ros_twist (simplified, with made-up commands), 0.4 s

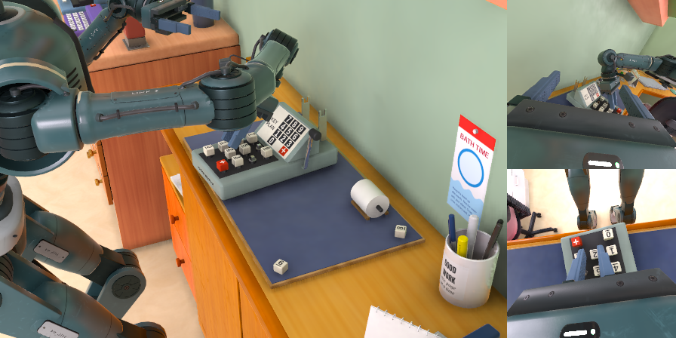R 418 -51 864, -56 -8 -83, -13 99 -1, 22. L 426 172 1039, 68 -73 -7, -73 -68 7, 110. Base. Camera 127 -1144 1524, 25 80 -55, 95 -32 -4

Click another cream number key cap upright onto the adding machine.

right_twist: {linear: {x: 0.095, y: -0.125, z: 0.057}, angular: {x: 0.02, y: -0.32, z: -0.33}}
right_gripper: {position: 0.031}
left_twist: {linear: {x: 0.000, y: 0.000, z: 0.000}, angular: {x: 0.00, y: 0.00, z: 0.00}}
left_gripper: {position: 0.110}
cmd_vel: {linear: {x: 0.000, y: 0.000}, angular: {z: 0.000}}
